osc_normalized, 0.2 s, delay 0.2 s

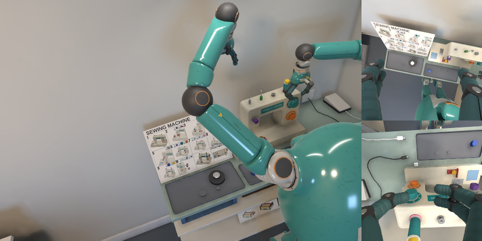R 411 -148 321, 1 0 -100, 0 100 0, 39, tips 0 -29 130, 12 27 131, -12 27 131. L 424 230 600, 27 6 -96, 14 -99 -2, 126, tips 0 75 145, 12 -74 147, -12 -74 147. Base. Camera -406 562 1136, 75 -12 -65, -30 -94 -17

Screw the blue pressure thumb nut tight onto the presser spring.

[-0.093, 0.242, -0.224, 0.000, 0.000, 0.000, 0.39, 0.000, 0.000, 0.000, 0.000, 0.000, 0.000, 0.000, 0.000, 0.000, 0.000, 0.000, 0.000, 0.000, 0.000, 0.000, -1.00, 0.000, 0.000, 0.000, 0.000, 0.000, 0.000, 0.000, 0.000, 0.000, 0.000, 0.000, 0.000]
